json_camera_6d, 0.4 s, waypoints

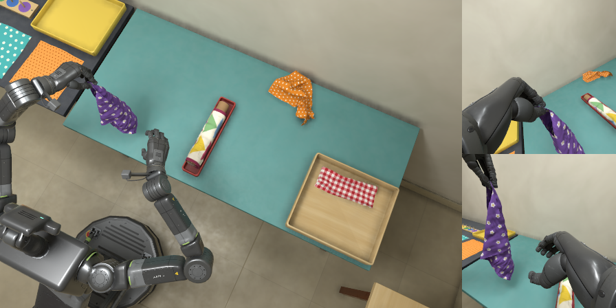R -304 -41 1347, -45 -26 85, 32 -94 -12, 46, tips 15 16 124, 21 77 125, 4 77 125, -13 77 122, -28 80 109. L -458 -234 1235, 39 11 91, -48 87 10, 0, tips 15 -39 125, 21 -51 126, 4 -47 126, -12 -47 122, -27 -49 110. Base. Camera 1626, 1 -28 -96
{"right": {"position": [-0.304, -0.041, 1.347], "rotation": [-0.833, -0.222, -0.506, 0.321, -0.940, -0.117], "gripper": 0.046, "thumb": [0.015, 0.016, 0.124], "index": [0.021, 0.077, 0.125], "middle": [0.004, 0.077, 0.125], "ring": [-0.013, 0.077, 0.122], "little": [-0.028, 0.080, 0.109]}, "left": {"position": [-0.458, -0.234, 1.235], "rotation": [0.787, 0.472, -0.396, -0.476, 0.874, 0.097], "gripper": 0.000, "thumb": [0.015, -0.039, 0.125], "index": [0.021, -0.051, 0.126], "middle": [0.004, -0.047, 0.126], "ring": [-0.012, -0.047, 0.122], "little": [-0.027, -0.049, 0.110]}, "base": [0.000, 0.000, 0.000]}

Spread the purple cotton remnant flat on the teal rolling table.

{"right": {"position": [-0.304, -0.041, 1.347], "rotation": [-0.833, -0.221, -0.508, 0.322, -0.939, -0.118], "gripper": 0.046, "thumb": [0.015, 0.016, 0.124], "index": [0.021, 0.077, 0.125], "middle": [0.004, 0.077, 0.125], "ring": [-0.012, 0.078, 0.122], "little": [-0.028, 0.080, 0.109]}, "left": {"position": [-0.458, -0.234, 1.234], "rotation": [0.788, 0.473, -0.395, -0.476, 0.874, 0.098], "gripper": 0.000, "thumb": [0.016, -0.055, 0.120], "index": [0.020, -0.043, 0.123], "middle": [0.005, -0.044, 0.124], "ring": [-0.012, -0.048, 0.122], "little": [-0.027, -0.049, 0.110]}, "base": [-0.012, 0.031, 0.000]}
